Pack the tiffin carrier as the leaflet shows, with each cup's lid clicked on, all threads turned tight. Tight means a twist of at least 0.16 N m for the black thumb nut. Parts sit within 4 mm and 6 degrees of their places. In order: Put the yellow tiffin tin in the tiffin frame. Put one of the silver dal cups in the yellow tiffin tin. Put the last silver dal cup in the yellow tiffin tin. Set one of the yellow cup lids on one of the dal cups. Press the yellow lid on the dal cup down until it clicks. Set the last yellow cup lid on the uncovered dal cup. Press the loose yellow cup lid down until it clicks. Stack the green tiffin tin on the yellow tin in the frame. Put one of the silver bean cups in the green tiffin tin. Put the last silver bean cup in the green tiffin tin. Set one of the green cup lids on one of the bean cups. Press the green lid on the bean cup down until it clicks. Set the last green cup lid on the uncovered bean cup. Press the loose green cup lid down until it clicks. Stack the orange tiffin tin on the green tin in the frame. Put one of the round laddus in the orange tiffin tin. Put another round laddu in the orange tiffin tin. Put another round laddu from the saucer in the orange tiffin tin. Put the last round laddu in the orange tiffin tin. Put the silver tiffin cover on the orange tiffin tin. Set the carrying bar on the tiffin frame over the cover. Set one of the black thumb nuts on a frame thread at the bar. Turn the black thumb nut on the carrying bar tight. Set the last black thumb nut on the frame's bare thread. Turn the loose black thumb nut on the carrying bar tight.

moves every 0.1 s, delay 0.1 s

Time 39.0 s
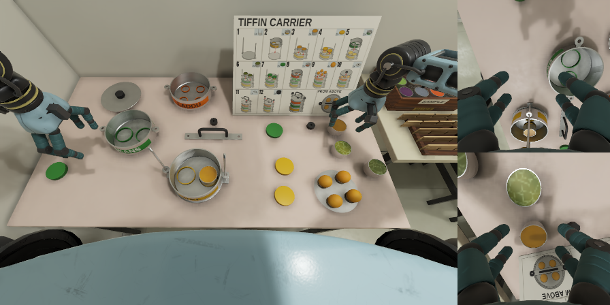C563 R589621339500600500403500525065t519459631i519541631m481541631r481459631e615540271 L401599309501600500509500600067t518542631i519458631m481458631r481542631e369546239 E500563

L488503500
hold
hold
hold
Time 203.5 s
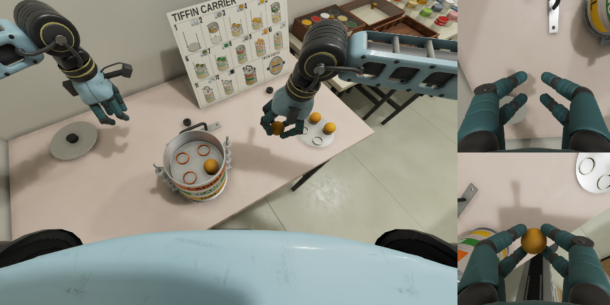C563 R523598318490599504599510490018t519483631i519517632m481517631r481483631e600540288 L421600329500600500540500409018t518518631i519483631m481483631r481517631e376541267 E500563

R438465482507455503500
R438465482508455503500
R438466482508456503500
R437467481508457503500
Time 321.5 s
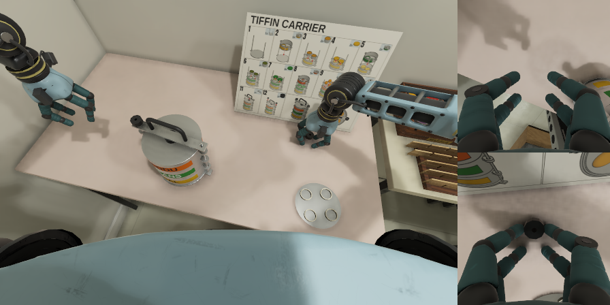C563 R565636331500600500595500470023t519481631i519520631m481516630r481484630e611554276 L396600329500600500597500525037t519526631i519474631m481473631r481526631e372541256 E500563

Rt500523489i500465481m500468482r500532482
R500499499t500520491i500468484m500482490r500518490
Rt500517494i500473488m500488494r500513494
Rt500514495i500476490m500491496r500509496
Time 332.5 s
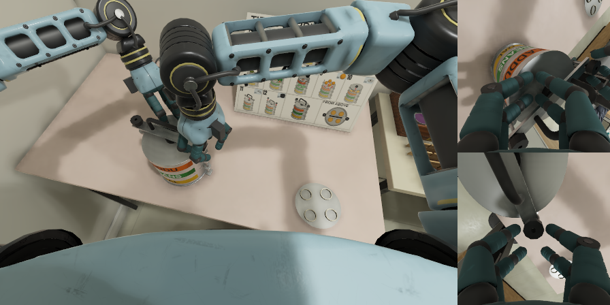C563 R485591300500600500550500587033t519475631i519524631m481521630r481479630e561536304 L459597323532585459551448432002t519510631i519492630m481492630r481510631e392543288 E500563

R503500511499426500500m500503501r500497501 Li500493502
R501499511500426500500t500506500i500494500m500496501r500504501e500502500 Lm500493503
R498500511500426500500m500495500r500505500 Le501498501
R497500509500438500500t500506500i500494500m500495500r500505500 Li500493503m500492503
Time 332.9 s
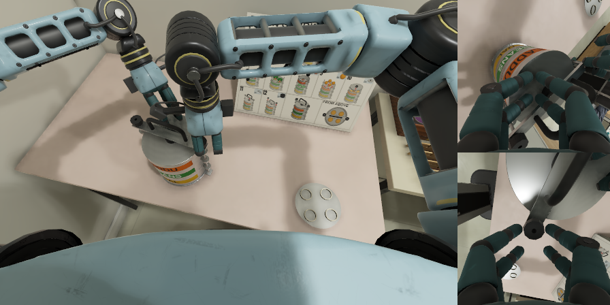C563 R485591304500600500480500598027t519479631i519522631m481521631r481478631e561537304 L459596323532585458551448432003t519510631i519491630m481492630r481510631e393543288 E500563

R497500505500459500500t500503499i500496499m500497499r500503499
R500500500500492500500t500507497i500489496m500490496r500510496 Li500493503m500492503
R503499495500527500500t500512495i500482492m500484493r500516493
R504499491500553500500t500513495i500480492m500483493r500517493
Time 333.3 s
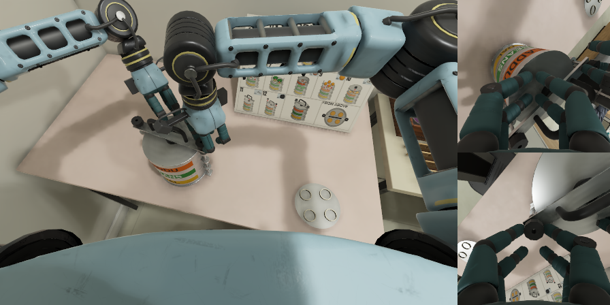C563 R485593305501600500448500586022t519482631i519520631m481511628r481489628e561538304 L459597323532585459551448432003t519510631i519491631m481491631r481510631e393543288 E500563

R504499489500568500500t500513495i500479492 Lm500491503
R502499488501573500500r500507498 Li500492503
R500499487501574500500
R497499488501574500500 Lm500490503
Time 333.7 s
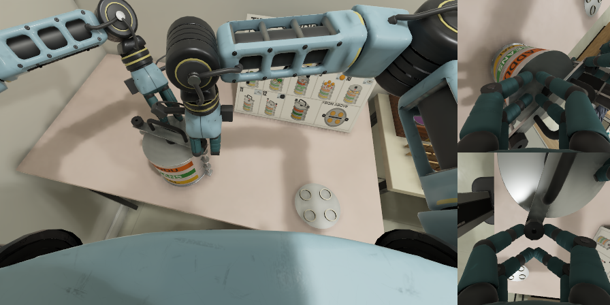C563 R485593302501600500523500597021t519482630i519519631m481506626r481494627e561536304 L459597323532585459551448432003t519510631i519491631m481491631r481510631e393543288 E500563

R495499489500574500500
R493499491500575501500
R491499492500575501500 Li500491503
R492499495500562500500t500507498i500489497m500497499r500503499
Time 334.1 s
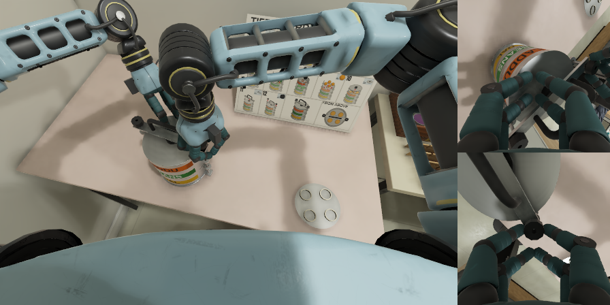C563 R483593299500600500588500548021t519482631i519519631m481506627r481494627e559535304 L459597323532585459551448432003t519510631i519491631m481491631r481510631e393543288 E500563

R495499497500539500500t500501500i500501500m500499500r500499500 Lm500489503
R501499499500505500500t500498500i500502500m500502500r500498500
R506499500500472500500t500496500i500504500m500504500r500496500
R509499503500447500500t500494500i500505500m500510502r500489502
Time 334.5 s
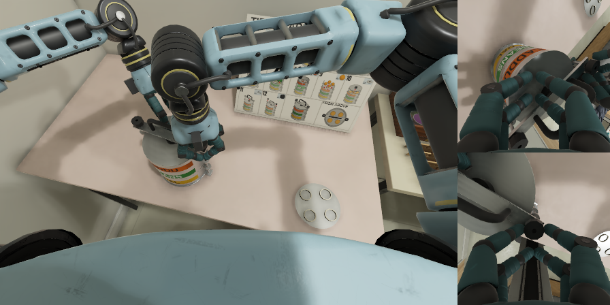C563 R482592298501600500596500528026t519479631i519522631m481508627r481492627e558534304 L459597323532585459551448432003t519510631i519490631m481491631r481510631e393543288 E500563

R510499505500434500500t500494500i500503500m500512503r500487503 Lm500489503
R509500508500429500500t500498500m500512503r500488503
R508500509500427500500m500509502r500492502
R506500511500426500500r500495501
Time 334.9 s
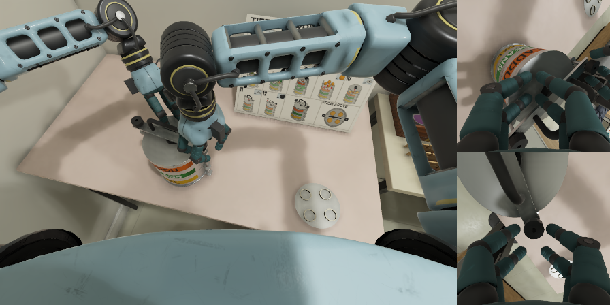C563 R485592301501600500550500587034t519475631i519525631m481521630r481479630e561537304 L459597323532585459551448432004t519510631i519490631m481490631r481510631e393543288 E500563

R503500512500426500500m500504501
R500500511499426500500t500505500i500494499m500497500r500504500 Lm500489503
R498500510499426500500m500496500r500504500 Li500491502
R497500508500438500500t500505500i500494500m500496500r500504500
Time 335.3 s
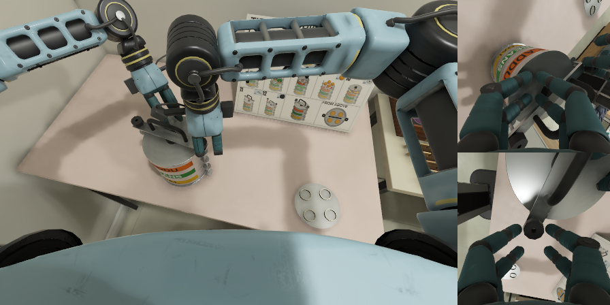C563 R485592304500600500480500598029t519478631i519522631m481522631r481479631e561538304 L459597323532585459551448432004t519510631i519490631m481490631r481510631e393543288 E500563

R498500505500459500500t500505500i500501500m500496500r500504500
R500500501500492500500i500501500m500496500
R503500496500527500500t500503499i500492498m500495499r500505499 Li500491503
R504500492500554500500t500508497i500484495m500489496r500511496 Lm500489503
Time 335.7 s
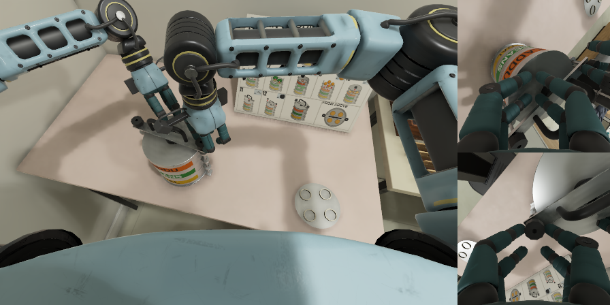C563 R485592305500600500448500586024t519482631i519522631m481517630r481484631e561539305 L459597323532585458551448432004t519510631i519490631m481490631r481510631e393543288 E500563

R503500489501568500500t500512495i500479492m500484493r500517493e503494499 Lm500489503
R501499488501573500500r500514494e501492499 Li500492503
R499499487500574500500t500514495i500479492m500490496r500510496e499492499
R497499488500574500500m500493497r500507497e495491499
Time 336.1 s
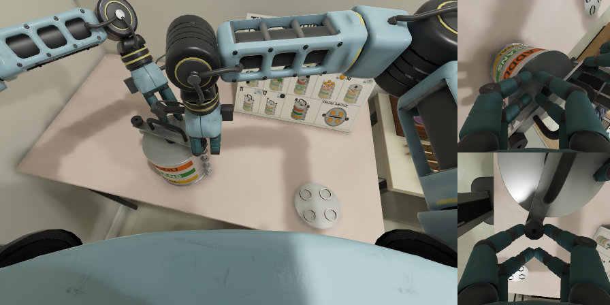C563 R485592302500600500523500597021t519482631i519520631m481506626r481494627e561537304 L459597323532585458551448432004t519510631i519490631m481490631r481510631e393543288 E500563

R495499489500574500500e493492499
R493499491500575500500
R491499493500575500500
R492499495500562500500 Lm500488504
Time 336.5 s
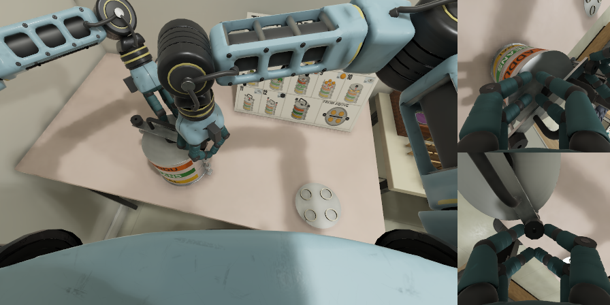C563 R483591299501600500588500548021t519482631i519519631m481506627r481494627e559533304 L459596323532585458551448432004t519510631i519490631m481490631r481510631e393543288 E500563

R495499497500540500500
hold
hold
hold
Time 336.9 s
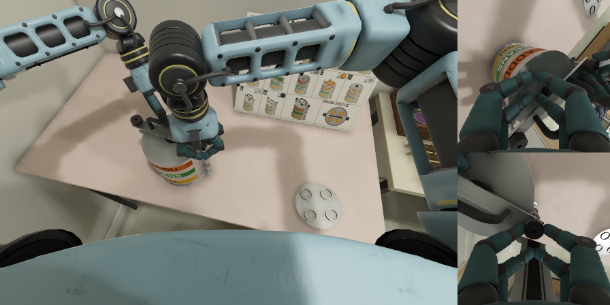C563 R481591298501600499599500515021t519482631i519519631m481506627r481494627e557533304 L459596323532585458551448432004t519510631i519490631m481490631r481510631e393543288 E500563

hold
R501499499501499500500t500510497i500484495m500495498r500505498
R502499500501495500500t500503499i500495498m500498499r500502499
R505499501500476500500t500499500i500501500m500501500r500499500 Li500492504
R508499502500455500500t500497500i500503500m500503500r500497500
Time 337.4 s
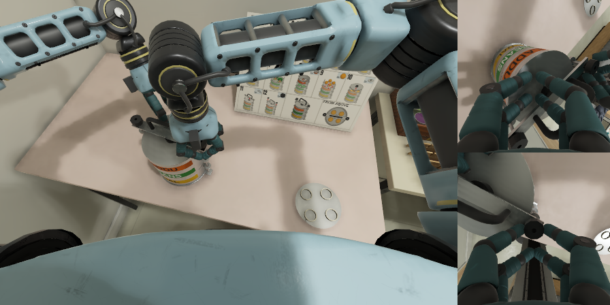C563 R481591298501600500598499518023t519481631i519520631m481507627r481494627e557533304 L459596323532585458551448432004t519510631i519490631m481490631r481510631e393543288 E500563

R510500504500438500500t500495500i500505500m500505500r500495500
R510500506500430500500t500494500i500506500m500511503r500488503 Li500492503
R509500508500428500500t500496500i500504500m500512503r500487503
R507500510500427500500t500499500i500501500m500511503r500488503
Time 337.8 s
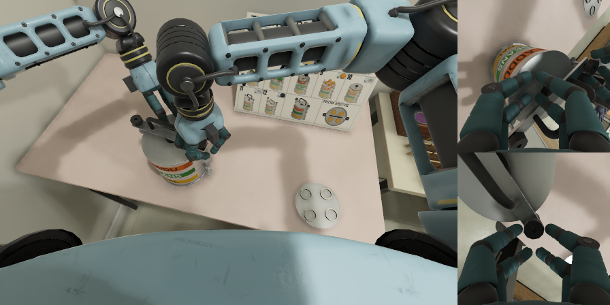C563 R484591300501600500566499575034t519475631i519525631m481514628r481486628e560535304 L459596324532585459551448432004t519510631i519490632m481490631r481510631e392542288 E500563

R505500511499426500500i500499500m500508502r500492502
R502500511499426500500t500505500i500494500m500498501r500502501 Li500492502
R499500511500426500500m500497501r500503501
R497500511500430500500t500505500i500494500r500504500
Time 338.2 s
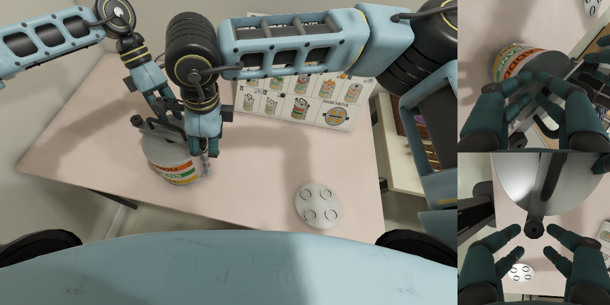C563 R485591303500600500500500600032t519476631i519524631m481522631r481478631e561537304 L459596324532585459551448432004t519510631i519490632m481490631r481510631e392542288 E500563

R497500507500448500500t500505500i500494500m500496500r500504500
R498500503500473500500t500502499i500496499m500497499r500503499
R501500498500510500500t500506498i500489496m500490497r500510497e500497500 Lm500489503
R504500493500541500500t500511496i500482493m500484494r500516494 Li500492502
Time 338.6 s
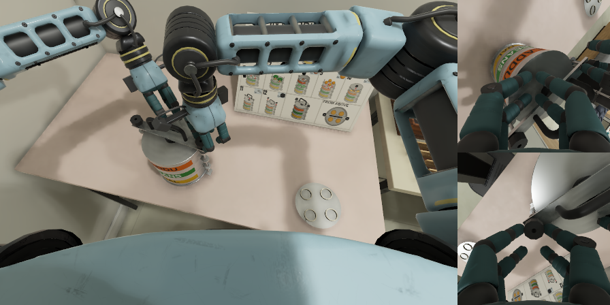C563 R484591306500600500441500581024t519480631i519520632m481517631r481483631e561538304 L459596323532585458551448432004t519510631i519490632m481490631r481510631e393542288 E500563

R504499490500562500500t500512495i500480492m500484493r500516493
R503499488500571500500t500513496i500479492m500488495r500513495
R500499487500574500500r500508496
R498499487500575500500t500513496
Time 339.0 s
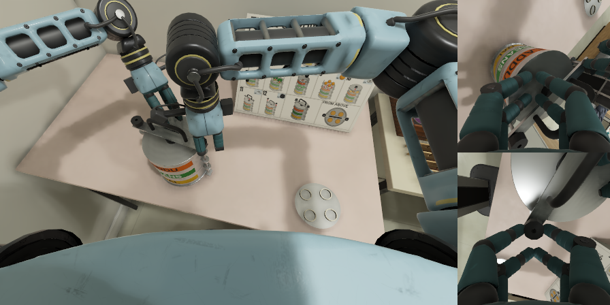C563 R485592303500600500502500600021t519482630i519519631m481506627r481494627e561537304 L459597323532585458551448432004t519510631i519490631m481490631r481510631e393543288 E500563

R496499488501575500500 Li500492502
R494499490501575500500e493491499
R492499492500574500500e491490499
R491499494500571500500t500510497i500484494m500494497r500506497 Lm500489504
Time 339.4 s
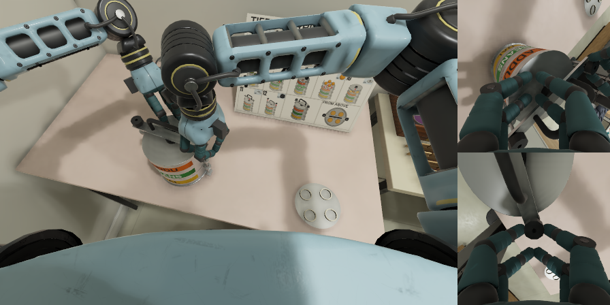C563 R484592300500600500569500573021t519482631i519519631m481506627r481494627e560536304 L459597323532585458551448432004t519510631i519490631m481490631r481510631e393543288 E500563

R493499496500550500500t500503499i500495498m500498499r500502499
R497499498500524500500t500499500i500501500m500501500r500499500 Li500492502
R503499500500488501500t500497500i500503500m500503500r500497500
R508499501500459501500t500495500i500505500m500505500r500495500
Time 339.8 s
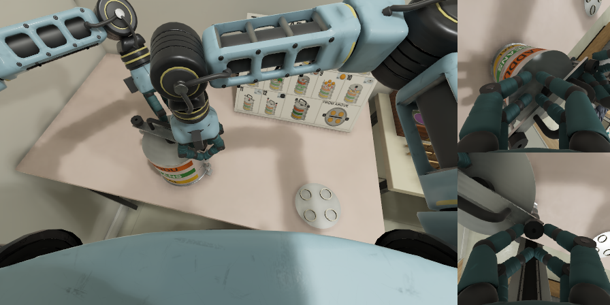C563 R482592298501600500598499519024t519480631i519521631m481507627r481493627e558533304 L459597323532585458551448432004t519510631i519489631m481490631r481510631e393543288 E500563

R510500504500439500500t500494500i500506500m500512502r500488502
R510500506500430500500t500497500i500503500m500513503r500487503
R508500509500427500500m500511503r500488503
R507500510500427500500i500499500m500507502
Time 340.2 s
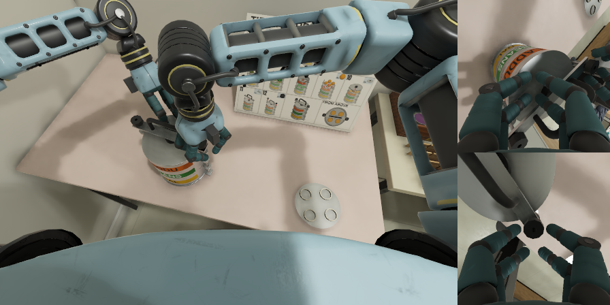C563 R484592300500600500567500575034t519475631i519525631m481518629r481482629e560536304 L459597324532585458551448432005t519510631i519489631m481490631r481510631e393543288 E500563

R504500511500427500500m500505501r500495501 Li500493502
R502500511500426500500t500505500i500494500m500497501r500503501
R499500511500426500500
R497500510500429500500t500505500i500494500 Li500494502
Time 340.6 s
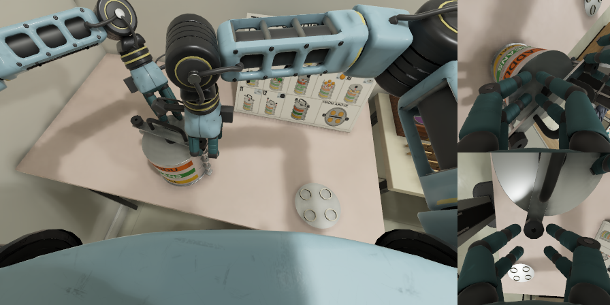C563 R485592303500600500490500600029t519477631i519523631m481522631r481478631e561538304 L459597324532585458551448432005t519510631i519489631m481490631r481510631e393543288 E500563

R497500507500448500500t500505500i500499500m500495500r500505500
R499500503500473500500t500503499i500495498m500495498r500504498 Li500494503m500489503
R502500498500510500500t500507497i500487495m500489496r500511496
R504500494500542500500t500511496i500480492m500484493r500516493
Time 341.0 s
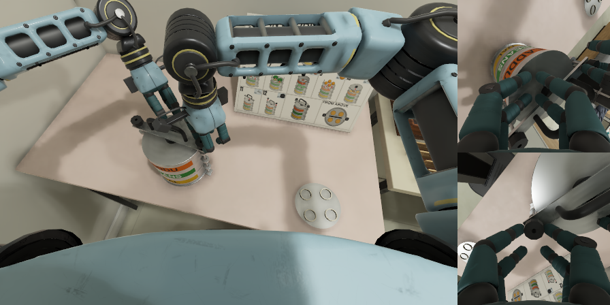C563 R484592306500600500441500581024t519481631i519521631m481516630r481484630e561539304 L459597324532585458551448432004t519510631i519489631m481490631r481510631e393543288 E500563

R504499490500562500500t500511496i500479492m500485494r500515494
R503499488500571500500t500512495i500479492m500489495r500511495e502492499
R501499487500574500500t500513496m500493497r500507497
R498499487500575500500 Li500494502
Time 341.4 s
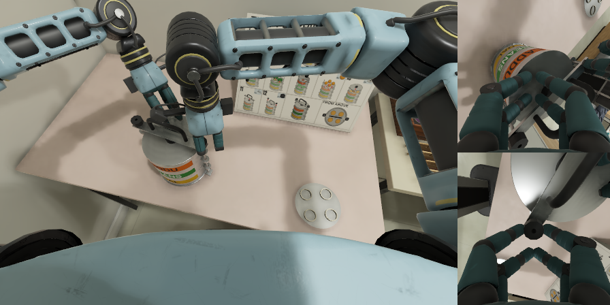C563 R485592303500600500502500600021t519482630i519519631m481506627r481494627e561537304 L459597323532585459551448432004t519510631i519490631m481490631r481510631e393543288 E500563

R496499488501575500500
R494499489501574500500
R492499492500574500500
R491499494500571500500t500509497i500484495m500495498r500505498
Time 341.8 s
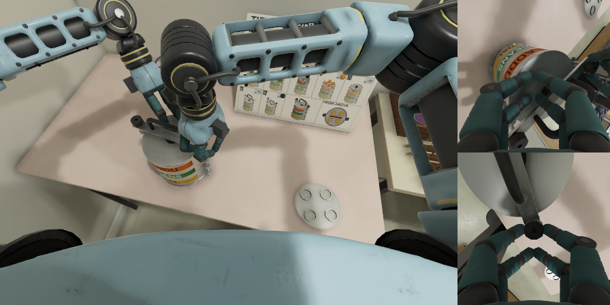C563 R484592299500600500576499565021t519482631i519519631m481506627r481494627e559535304 L459597323532585459551448432004t519510631i519490631m481490631r481510631e393543288 E500563

R494499496500551500500t500503499i500494498m500498499r500502499
R498499498500524500500t500499500i500501500m500501500r500499500
R503499500500488501500t500497500i500503500m500503500r500497500
R507499501500459501500t500496500i500505500m500505500r500495500
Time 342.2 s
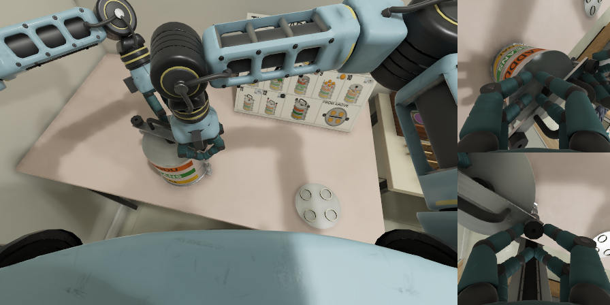C563 R482592298501600500598499519024t519480631i519520631m481507627r481493627e558534304 L459597323532585459551448432004t519510631i519490631m481490631r481510631e393543288 E500563

R510500504500439500500t500494500i500506500m500512502r500488502
R510500506500430500500t500497500i500503500m500513503r500487503
R509500508500427500500i500501500m500512503r500489503
R507500510500426500500i500499500r500493502
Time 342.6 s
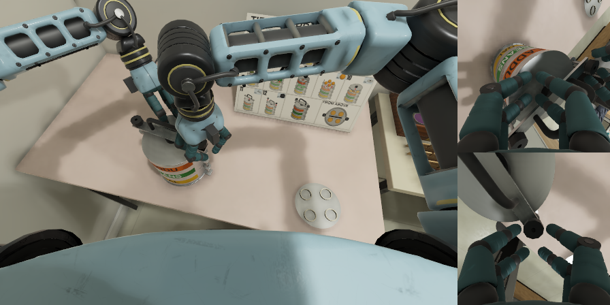C563 R484592300500600500574500567034t519475631i519525631m481516629r481483629e560536304 L459597324532585459551448432004t519510631i519490631m481490631r481510631e393543288 E500563

R505500511500426500500m500505501
R502500512500426500500t500505500i500495500m500497501r500503501
R499500511500426500500i500495500m500497501r500503501
R497500510500430500500t500505500i500495500m500496501r500504501
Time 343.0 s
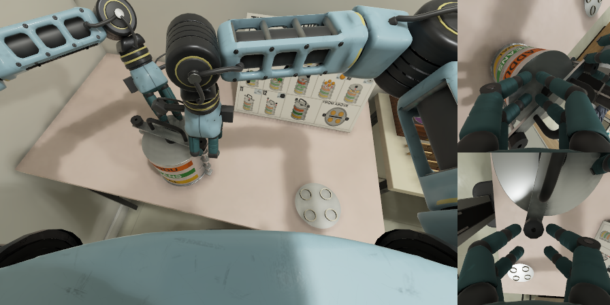C563 R485592303500600500500500600032t519476631i519524631m481523631r481478631e562538304 L459597324532585459551448432004t519510631i519490631m481490631r481510631e393543288 E500563

R497500507500448500500t500502500i500495500m500495500r500505500
R498500503500474500500t500502499i500495498m500495498r500504498
R501500498500510500500t500507498i500487496m500489496r500511496e500497500
R504500493500541500500t500512495i500481492m500484493r500516493
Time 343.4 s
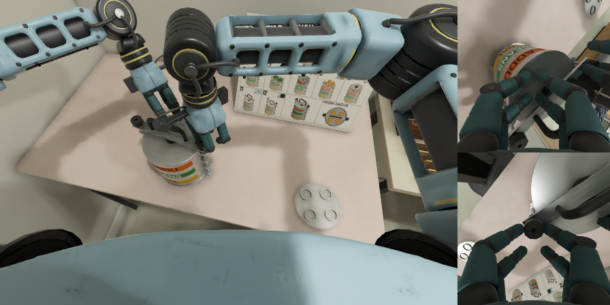C563 R484592306500600500441500581024t519480631i519520631m481516630r481484630e561539304 L459597323532585459551448432004t519510631i519490631m481490631r481510631e393543288 E500563

R505499489500562500500m500486494
R503499487500571500500t500513496i500480492m500489496r500511496 Li500495502
R500499487500574500500m500493497r500507497
R498499487500575500500 Lm500488503
